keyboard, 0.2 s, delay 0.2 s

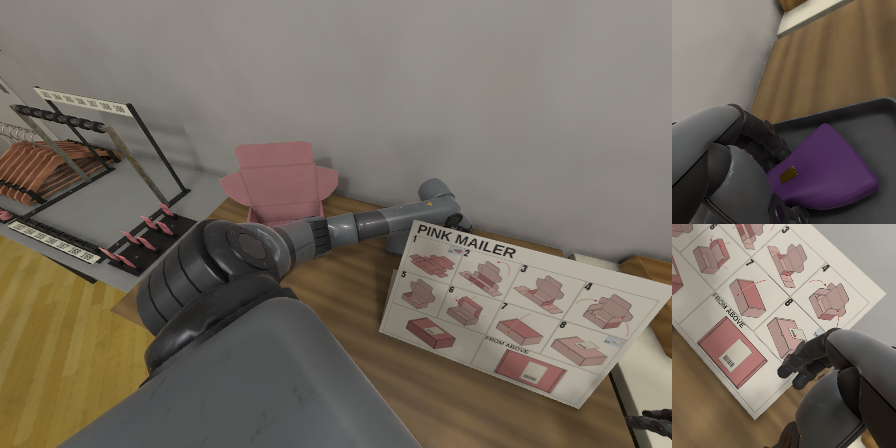R 471 466 -42, 1 98 18, 6 -18 98, 73, tips 17 2 123, 28 92 125, 6 91 125, -17 91 121. L 372 583 451, 1 100 -4, -98 1 -18, 42, tips 17 -19 123, 26 -77 125, 6 -79 124, -15 -76 121. Base. Head 49 48. Camera 1382, 0 74 67, 100 0 0

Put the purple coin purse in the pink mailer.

L> a8 r25 w2 x21 index 0 3 0 middle 0 2 0 ring 0 1 0
